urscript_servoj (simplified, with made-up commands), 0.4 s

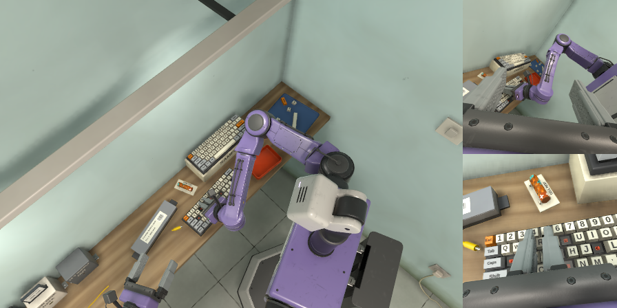R joints 86 22 58 116 -7 108 93, 470 -85 48, 71 -21 -67, -28 -96 0, 14. L joints 139 88 44 116 152 70 -77, 432 207 385, 7 -99 -14, -90 -13 41, 94. Torso joints 823. Base. Camera 157 264 1376, 20 -40 -89, -91 -41 -3
right: servoj([1.4942, 0.3924, 1.0139, 2.0321, -0.1200, 1.8872, 1.6237])
right: rq_move(216)
left: servoj([2.4315, 1.5436, 0.7749, 2.0164, 2.6573, 1.2291, -1.3451])
left: rq_move(0)
set_torso([0.823])
set_base([0.000, 0.000, 0.0000])

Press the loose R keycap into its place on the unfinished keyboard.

right: servoj([1.4944, 0.3916, 1.0143, 2.0317, -0.1196, 1.8876, 1.6234])
right: rq_move(176)
set_base([0.000, 0.000, 0.0003])
